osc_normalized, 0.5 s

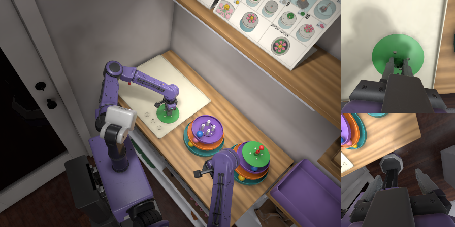R 371 -206 366, 0 0 -100, 0 -100 0, 94. L 459 349 28, 0 0 -100, -8 -100 0, 24. Base. Camera 5 -383 1367, 29 45 -84, 90 -43 8

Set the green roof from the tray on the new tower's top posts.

[0.000, 0.000, 0.000, 0.000, 0.000, 0.000, -1.00, 0.050, -0.088, 0.393, 0.000, -0.002, 0.082, 0.99, 0.000, 0.000, 0.000]
